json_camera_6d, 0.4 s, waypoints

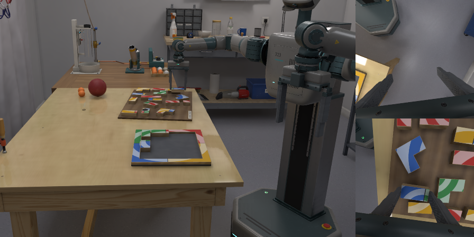R 1 -190 2268, -2 94 33, -100 -3 3, 78. L 354 19 1072, -2 94 33, 58 28 -76, 128. Base. Camera 620, 2 -94 -33
{"right": {"position": [0.001, -0.190, 2.268], "rotation": [-0.036, 0.329, -0.944, -0.999, -0.032, 0.028], "gripper": 0.078}, "left": {"position": [0.354, 0.019, 1.072], "rotation": [0.812, -0.174, 0.557, 0.583, 0.278, -0.764], "gripper": 0.128}, "base": [0.000, 0.000, 0.000]}

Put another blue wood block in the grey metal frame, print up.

{"right": {"position": [-0.004, -0.199, 2.206], "rotation": [-0.140, 0.323, -0.936, -0.990, -0.066, 0.125], "gripper": 0.067}, "left": {"position": [0.355, 0.020, 1.071], "rotation": [0.812, -0.173, 0.557, 0.583, 0.279, -0.763], "gripper": 0.128}, "base": [0.000, 0.000, 0.001]}
